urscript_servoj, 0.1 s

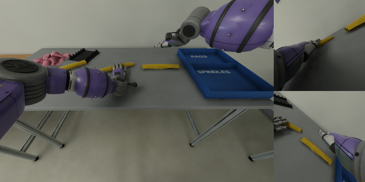R joints 136 38 -105 82 75 -51 43, 684 -152 979, 9 2 -100, 98 18 9, 29, tips 55 104 74, 27 143 97, 4 153 102, -18 145 97. L joints 116 22 -119 82 8 -64 121, 711 103 822, 54 5 -84, -82 -22 -53, 30, tips 56 -104 74, 27 -143 97, 4 -154 102, -18 -146 95. Torso joints 359. Base. Head 0 46. Camera 187 0 1239, 70 0 -72, 0 -100 0
servoj([2.3669, 0.6622, -1.8300, 1.4351, 1.3053, -0.8954, 0.7460]) # right
rq_move(178) # right
set_thumb([0.055, 0.104, 0.074]) # right
set_index([0.027, 0.143, 0.097]) # right
set_middle([0.004, 0.153, 0.102]) # right
set_ring([-0.018, 0.145, 0.097]) # right
servoj([2.0235, 0.3899, -2.0733, 1.4296, 0.1438, -1.1184, 2.1044]) # left
rq_move(176) # left
set_thumb([0.056, -0.104, 0.074]) # left
set_index([0.027, -0.143, 0.097]) # left
set_middle([0.004, -0.154, 0.102]) # left
set_ring([-0.018, -0.146, 0.095]) # left
set_torso([0.359])
set_base([0.000, 0.000, 0.0000])
set_head([0.0000, 0.8003])

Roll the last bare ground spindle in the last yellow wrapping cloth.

servoj([2.3664, 0.6611, -1.8299, 1.4331, 1.3060, -0.8953, 0.7449]) # right
rq_move(176) # right
set_thumb([0.055, 0.104, 0.075]) # right
set_index([0.027, 0.144, 0.096]) # right
servoj([2.0182, 0.3858, -2.0678, 1.3859, 0.1546, -1.0783, 2.0904]) # left
rq_move(177) # left
set_index([0.027, -0.144, 0.096]) # left
set_middle([0.004, -0.153, 0.102]) # left
set_ring([-0.018, -0.143, 0.100]) # left
set_head([0.0000, 0.7979])
